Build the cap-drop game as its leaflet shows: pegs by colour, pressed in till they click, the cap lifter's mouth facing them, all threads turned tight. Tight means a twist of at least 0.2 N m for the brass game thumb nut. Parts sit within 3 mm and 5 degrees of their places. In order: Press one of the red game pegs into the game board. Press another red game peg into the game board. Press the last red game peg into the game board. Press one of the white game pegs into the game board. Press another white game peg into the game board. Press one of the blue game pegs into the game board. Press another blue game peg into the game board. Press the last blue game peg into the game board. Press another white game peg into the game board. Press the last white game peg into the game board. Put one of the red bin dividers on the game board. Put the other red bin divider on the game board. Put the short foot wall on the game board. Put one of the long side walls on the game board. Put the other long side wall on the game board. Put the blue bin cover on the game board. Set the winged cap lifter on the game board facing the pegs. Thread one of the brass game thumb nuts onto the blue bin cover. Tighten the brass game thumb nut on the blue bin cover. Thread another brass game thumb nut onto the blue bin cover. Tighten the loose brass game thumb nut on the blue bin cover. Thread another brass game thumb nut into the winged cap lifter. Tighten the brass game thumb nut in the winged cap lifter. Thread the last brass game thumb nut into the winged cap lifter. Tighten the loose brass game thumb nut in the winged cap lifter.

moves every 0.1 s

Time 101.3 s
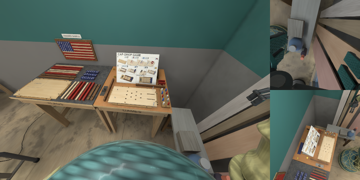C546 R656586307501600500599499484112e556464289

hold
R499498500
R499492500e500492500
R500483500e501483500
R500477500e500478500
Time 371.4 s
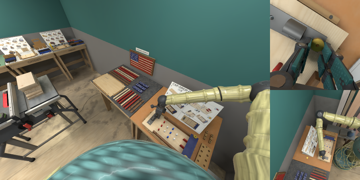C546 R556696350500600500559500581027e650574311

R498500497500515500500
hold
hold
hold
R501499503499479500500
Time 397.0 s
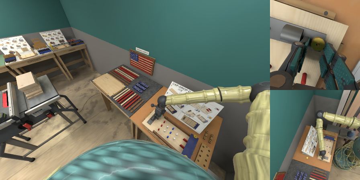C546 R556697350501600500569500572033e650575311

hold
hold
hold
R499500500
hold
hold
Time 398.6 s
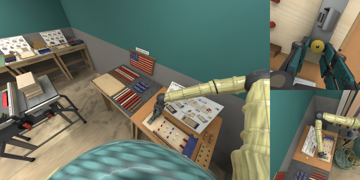C546 R555697356500600499423501563033e641564319

R493499503501449500500e486489510
R492499501500448500500e486490510
R492499501500446500500e487490509
R492500499500446500500e488491508
R493500497500446500500e489491507
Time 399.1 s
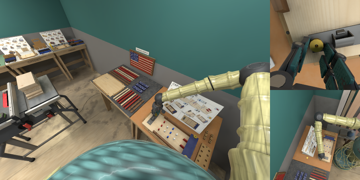C546 R551697356500600500408500461033e634558324

R493500496500448500467e488492507
R496499497500466500500e493494504
R498499499500487500500
hold
R500499500500503500500
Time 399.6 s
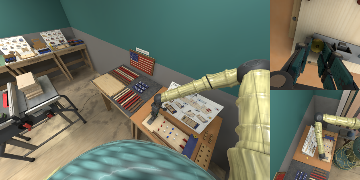C546 R549697356500600500431500427024e631556325

R502499502500521500500e505504497
R504499503500542500500e510508494
R506499503500552500500e513509492
R507499502500553500500e512510492
R508499501500554500500e513509491
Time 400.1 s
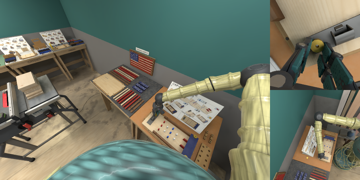C546 R552697357500600500400500500024e636560323

R508499499500553500500e513508491
R507499498500552500500e514508490
R506499496500552500500e513510490
R505499494500552500500e513509490
R505499493500551500500e511509491
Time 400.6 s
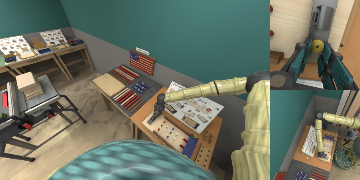C546 R555697355500600500436500577024e642565318

R504499493500551500500e512511490
R502499492500550500500e512512490
R502499491500551500500e510512491
R501499491499552500500e509510492
R500499491499549500500e509510492
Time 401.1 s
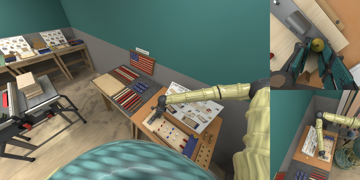C546 R557698351500600500533500594026e648571313

R498498494499530500500e506506495
R498498497499511500500
hold
R498498500
R498498500500503501500
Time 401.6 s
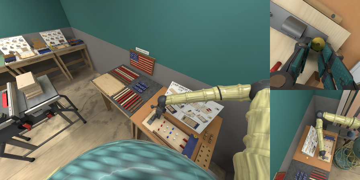C546 R556697350501600500549500587025e649573312

R497498498500515501500
R497498497500526501500e505506496
R497498498500520500500
hold
R500498499
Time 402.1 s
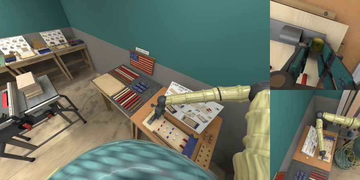C546 R555697350500600499570500572024e649574312

hold
R500498499501501500512
hold
hold
hold
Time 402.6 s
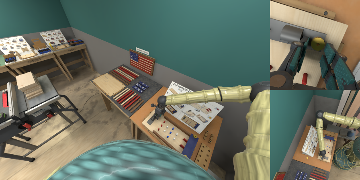C546 R555697350500600500570500571036e650574311

hold
hold
R500487500
R499477503499498500503e504489496
R499483517499491501500
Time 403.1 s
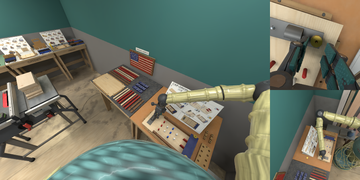C546 R555691351500600500568500573039e650572311

R499496533498484502500
R499503546497479501500e483499517
R499504551497476501500e480504519
R500504551498476502500e479505519
R500502550498476502500e478507519
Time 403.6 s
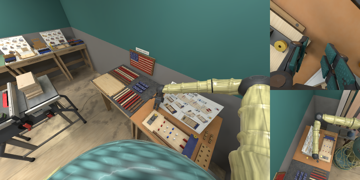C546 R555693376498600494533506594039e642572319

R501503550498476501500e476510520
R503505550498476500500
R508503550499480500500
R514502546499485500500e482512512
R523502533500492500500e495512503
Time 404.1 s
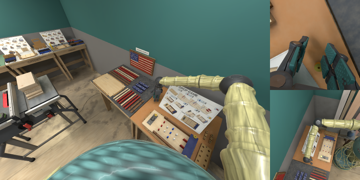C546 R560695402500599489498511599039e630579328

R530504520e504506497
R526507510e507505495
R516506505e504506498
R506505502
hold
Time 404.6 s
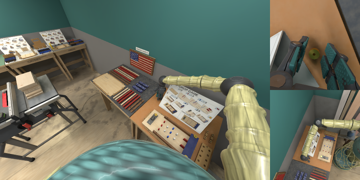C546 R569696406500599489497511599039e631580327

hold
R500500499
hold
hold
R499506500
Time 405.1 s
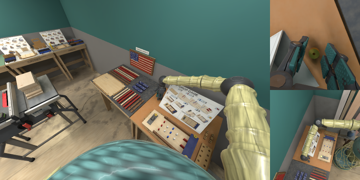C546 R569696406500599490497510599039e631580327

R499511499
R499513499
R500511500500500500461
hold
R499502500
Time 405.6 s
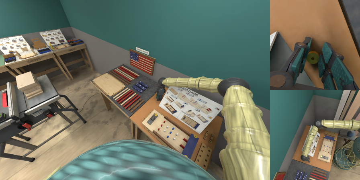C546 R569702406500599490497510599026e629582328

R499500500
R499499500
R500493500
R500485499500498500500e504494498
R499477499500490500500e505489497
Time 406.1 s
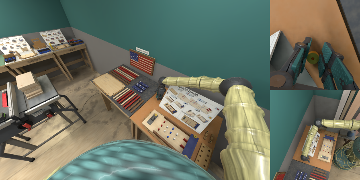C546 R569698406501599490495510599026e630581327

R497471497501480500500e506482496
R490467490501471500500e507477496
R482468479501464500500e508479495
R478481465501461500500
R478491458501461501500e511487491
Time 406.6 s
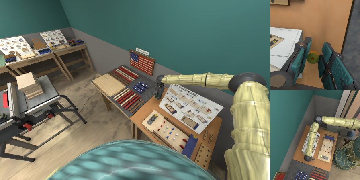C546 R563686398505600494444508583026e635572324

R480501452500461501500e514494489
R483500451500460502500e515494488
R485498451500461502500e513492489
R485502449500461502500e511496490
R485499450500461502500e510492491
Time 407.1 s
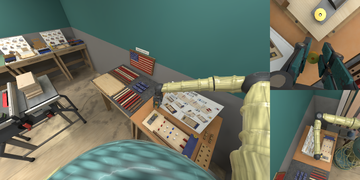C546 R553685369504600500401504516026e641567319

R486499450499461502500e510494491
R486500450499461502500e508494493
R486501450499461501500e504497496
R486502450499461501500e503495498
R486506451498463502500e500499500
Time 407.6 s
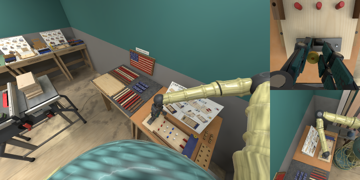C546 R546686342501600501416502446026e644565316

R488510456498471501500e498502503
R490515464499482501500e495509505
R493516478499491500500e495510506
R496514490e496510505
R499509497500500500500
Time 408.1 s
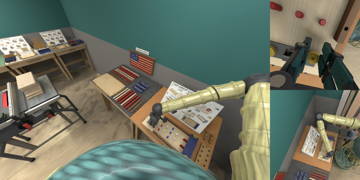C546 R542693328500600500431500427026e642569318

hold
hold
hold
hold
hold
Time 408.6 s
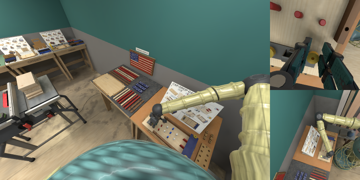C546 R542694328500600500431500427026e642570318

R491500508
R484501514
R487503511
R495504504
R500502499e501505499
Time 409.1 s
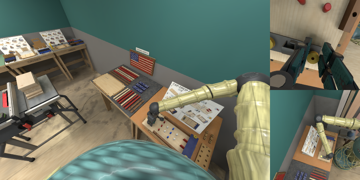C546 R538695332500600500431500428026e638570322

R501501499
R499502500
R498503501
R499504500
R500504499
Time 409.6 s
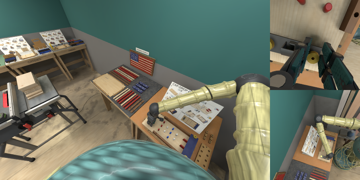C546 R538696332500600500431500428026e638572322

hold
hold
R497502498499522500500e505512497
R495502496499544500500
R494502497500552500500e509525493
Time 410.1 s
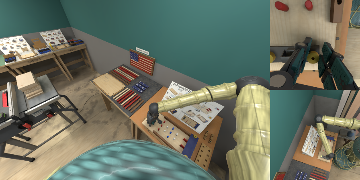C546 R536695332500600500408501461025e639575321

R493502498499552500500e509528492
R493502499500553501500e507527492
R493502501500553501500e505525493
R494502502500552501500e504524493
R494502503499553501500e503524493
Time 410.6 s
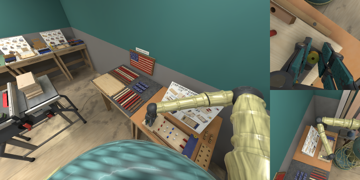C546 R533696332501600500416500555025e642588318

R495502504500554501500e504524492
R496502505500553501500e504525491
R498501506500553500500e504523491
R499501506500553500500e504521491
R500501507500553500500e505521490
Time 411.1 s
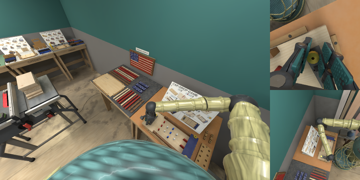C546 R531696334500600500489500599025e643600314

R502500506500554500500e505521489
R503500506501553500500e505518489
R504500505501549500510e505516489
R503500503501531500509
R502500501500512500500
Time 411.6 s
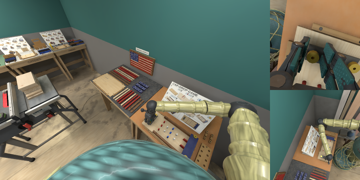C546 R532696337500600500569500573034e645609309

R500500500500502500500
R499500500500496500500
R497500497500477500500e498493505
R496499495500457500500e496486509
R497499494501448500500e495483510
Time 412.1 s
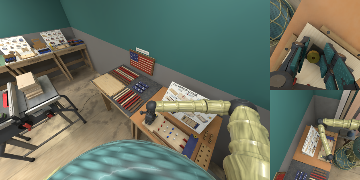C546 R531696336500600500533500594034e645606311

R498500494501445500500e496480510
R499500494500445500500e496479510
R501499494500445500500e496478509
R502499493500446500500e496479508
R503499494500446500500e497479507
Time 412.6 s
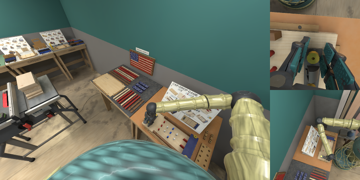C546 R532696333500600500437500577034e643594316

R504500495500446500500e497480506
R506500497500446499500e496477507
R506499497500446499500e495477507
R506499498499447500500e496476506
R506500500499447500500e496476506
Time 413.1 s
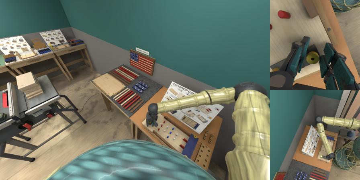C546 R535696331500600500401500488034e641583319

R506500502500448500500e493476507
R505499503500448500500e493477507
R503499503500458500467e492482506
R502500501500478500500
R501500500
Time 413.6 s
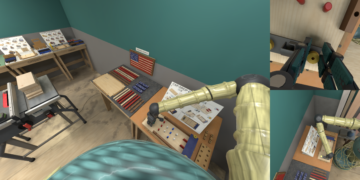C546 R537696332500600500431500428025e638573322

hold
R499500499500510500500
R496500497500530500500
R495500497499546500500e509521493
R494500498499552500500e510528491
